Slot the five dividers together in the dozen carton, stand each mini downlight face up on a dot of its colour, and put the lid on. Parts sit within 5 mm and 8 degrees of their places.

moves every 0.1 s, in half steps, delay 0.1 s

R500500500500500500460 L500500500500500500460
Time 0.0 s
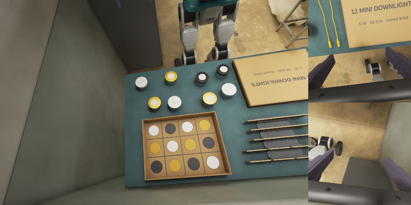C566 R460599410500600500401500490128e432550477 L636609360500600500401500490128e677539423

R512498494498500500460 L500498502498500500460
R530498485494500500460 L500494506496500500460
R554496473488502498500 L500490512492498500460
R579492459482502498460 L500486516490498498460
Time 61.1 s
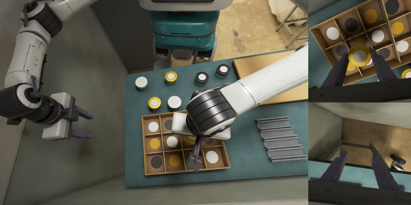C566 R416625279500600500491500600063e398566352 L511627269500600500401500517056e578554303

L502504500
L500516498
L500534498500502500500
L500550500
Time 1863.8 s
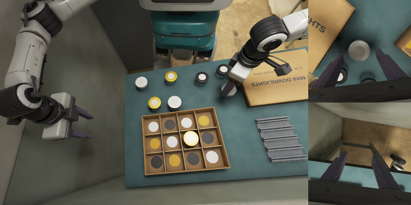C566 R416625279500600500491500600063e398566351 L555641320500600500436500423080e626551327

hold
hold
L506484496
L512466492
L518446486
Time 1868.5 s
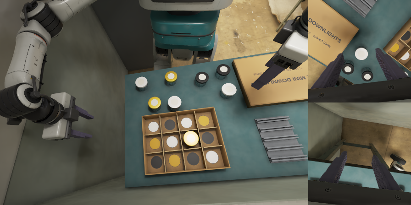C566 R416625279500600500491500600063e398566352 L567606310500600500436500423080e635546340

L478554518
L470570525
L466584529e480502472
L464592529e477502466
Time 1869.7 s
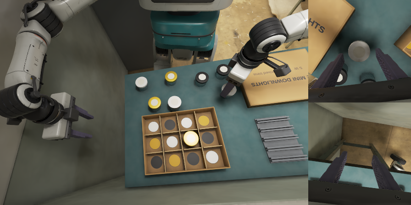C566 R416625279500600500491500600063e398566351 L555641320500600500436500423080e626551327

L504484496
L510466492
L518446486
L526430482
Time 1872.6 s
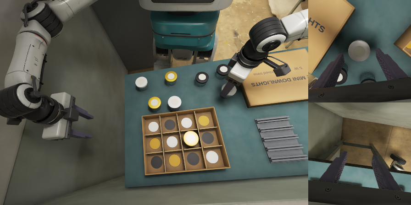C566 R416625279500600500491500600063e398566351 L555641320500600500436500423080e626550327

L512466490
L518446484
L524430482
L528414478
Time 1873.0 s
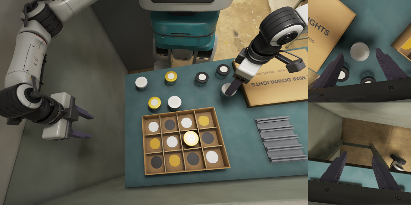C566 R416625279500600500491500600063e398566351 L558632317500600500436500423080e629549331

L532406473e521484536
L530412475e517482530
L526426480
L518446484
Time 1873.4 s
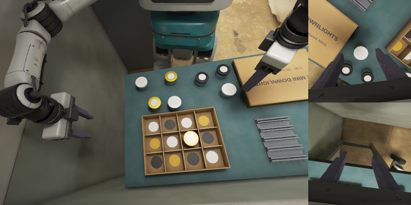C566 R416625279500600500491500600063e398566351 L564613312499600500436500423080e634547339

L512464488
L506480494
hold
hold
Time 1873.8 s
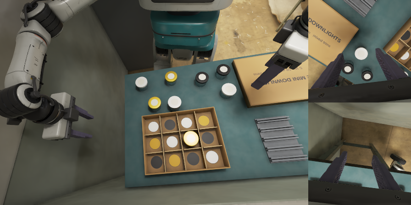C566 R416625279500600500491500600063e398566351 L566605310500600500436500423080e635546340

hold
hold
L494516506
L486534512
L478554518
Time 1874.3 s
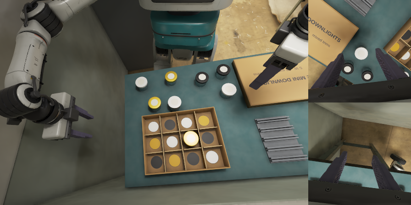C566 R416625279500600500491500600063e398566352 L565608311500600500436500423080e635546340

L470570525e488502480
L466584527e482502472
L466590529e475506464
L470586525e475514462
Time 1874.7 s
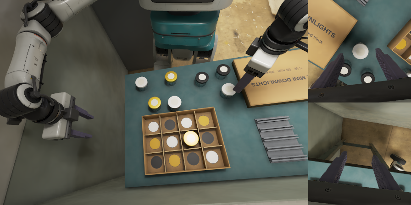C566 R416625279500600500491500600063e398566351 L559624316501600500436501423080e632546335

L478574518e479514468
L488556510
L494538504
L498520502e500518494
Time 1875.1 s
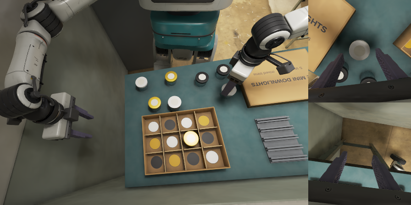C566 R416625279500600500491500600063e398566351 L555639320501600500436500423080e626549328

L500506500
hold
hold
L504484496
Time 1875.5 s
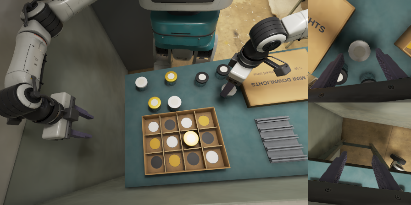C566 R416625279500600500491500600063e398566351 L555641320500600500436500423080e626551327

L512468490
L518446484
L524430482
L530414477
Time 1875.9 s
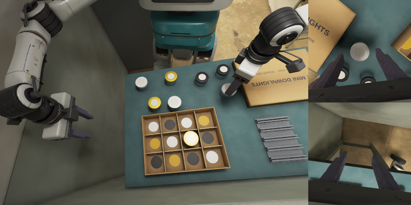C566 R416625279500600500491500600063e398566352 L558632317500600500436500423080e629550331

L532406473e521484536
L530412475e514482528
L524424480
L518444484
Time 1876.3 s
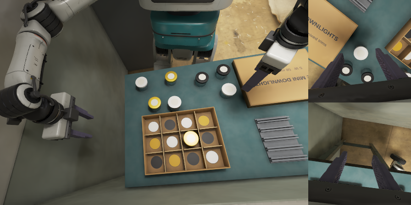C566 R416625279500600500491500600063e398566352 L564613312499600500436500423080e634548339

L512464490
L506482494
hold
hold
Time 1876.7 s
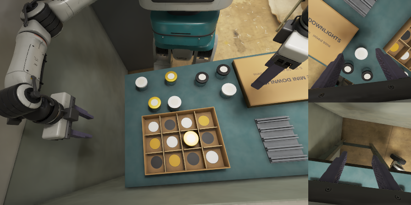C566 R416625279500600500491500600063e398566352 L566606310500600500436500423080e635546340

hold
L494516506
L486534512
L478554518
L472570524e490504482
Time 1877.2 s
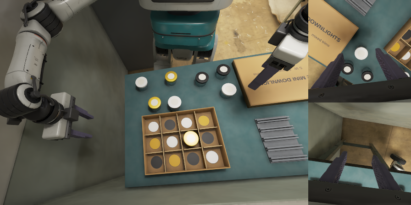C566 R416625279500600500491500600063e398566352 L565609311500600500436500423080e634547339

L466584529e484504474
L464592529e475506464
L470586525
L478572518
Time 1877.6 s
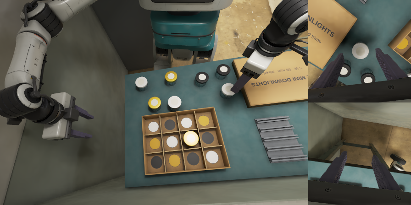C566 R416625279500600500491500600063e398566352 L558627317501600500436501423080e630548333

L488556510
L494540504
L498520500
hold
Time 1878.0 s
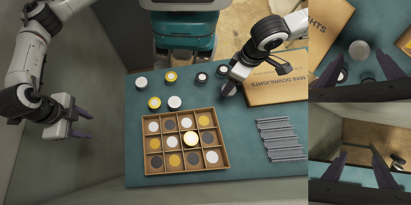C566 R416625279500600500491500600063e398566351 L555640320500600500436500423080e626551327

hold
L504484496
L510466492
L518446486
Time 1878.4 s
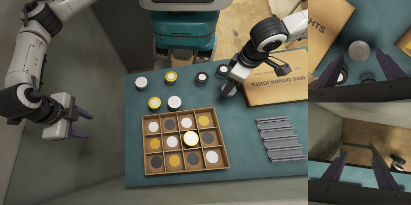C566 R416625279500600500491500600063e398566352 L555640320500600500436500423080e627551328

L524430482e527486536
L530414475e527482540
L532406473e525484538
L530412475
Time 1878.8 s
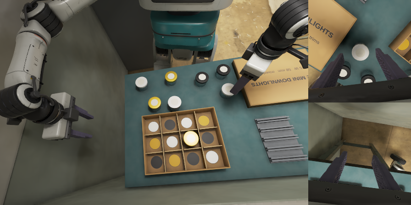C566 R416625279500600500491500600063e398566351 L560625315500600500436500423080e632549335

L526426480
L518444484
L512464490
L506482494
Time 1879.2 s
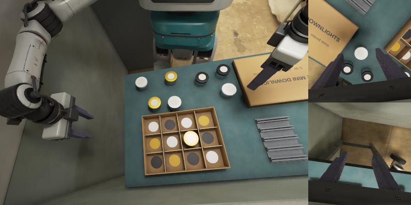C566 R416625279500600500491500600063e398566352 L566608311500600500436500423080e635547340

hold
hold
hold
L494516506
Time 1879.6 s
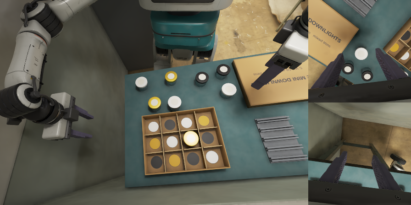C566 R416625279500600500491500600063e398566351 L566606310500600500436500423080e635546340

L486534512
L478554518
L470570525e490502482
L466584529e484502474
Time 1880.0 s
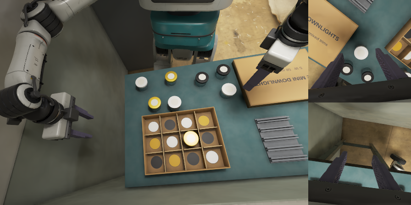C566 R416625279500600500491500600063e398566351 L563615313500600500436500423080e634547338

L466590529e475506464
L470586525e475512462
L478574518e479516468
L488556510e484514478
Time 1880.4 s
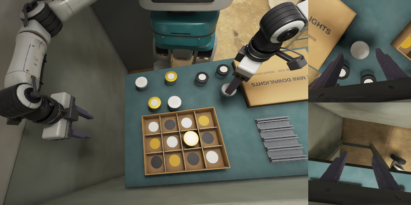C566 R416625279500600500491500600063e398566351 L556634319501600500436501423080e629548331

L494540504
L498520502
hold
hold
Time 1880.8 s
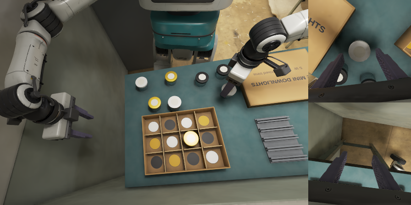C566 R416625279500600500491500600063e398566351 L555641320500600500436500423080e626551327

hold
L504484494
L510468490
L518448486
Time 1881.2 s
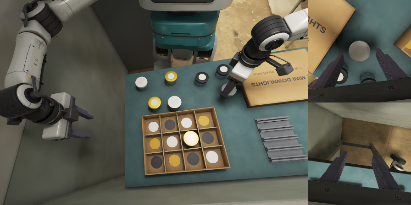C566 R416625279500600500491500600063e398566352 L555638319500600500436500423080e627550328

L524430482
L530412475
L532406473e523482538
L530412475
